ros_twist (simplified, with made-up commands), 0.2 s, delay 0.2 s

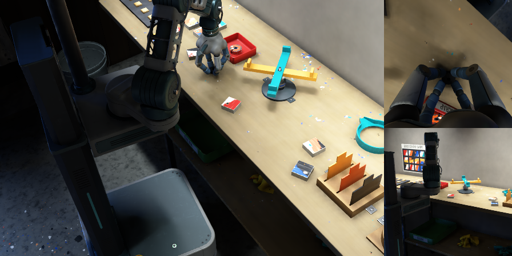R 410 117 840, 1 0 -100, 3 100 0, 25, tips 0 -20 158, 22 0 158, 0 24 158, -22 0 158. Base. Camera -104 -1188 1961, 21 67 -71, 92 -38 -9

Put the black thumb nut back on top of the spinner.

twist: {linear: {x: 0.000, y: 0.000, z: 0.068}, angular: {x: 0.00, y: 0.00, z: 0.00}}
gripper: {position: 0.008}
thumb: {thumb_x: 0.000, thumb_y: -0.002, thumb_z: 0.008}
index: {index_x: 0.000, index_y: 0.000, index_z: 0.000}
middle: {middle_x: 0.000, middle_y: 0.000, middle_z: 0.000}
ring: {ring_x: 0.000, ring_y: 0.000, ring_z: 0.000}
cmd_vel: {linear: {x: 0.000, y: 0.000}, angular: {z: 0.00}}
